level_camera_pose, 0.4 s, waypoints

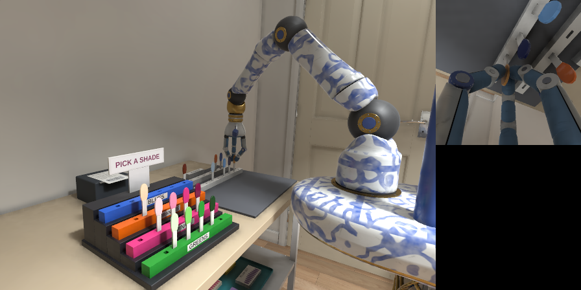R 71 242 1050, -1 100 1, -84 -1 54, 5, tips 0 -12 147, 7 4 147, -9 5 147. Base. Camera 325, 0 18 98, 100 -3 0
R518560512499600501416499554005t500500500i500500500m500500500 B500500500

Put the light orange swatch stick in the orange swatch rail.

R518554512499600501416499554000t500514492i482489487m518489488
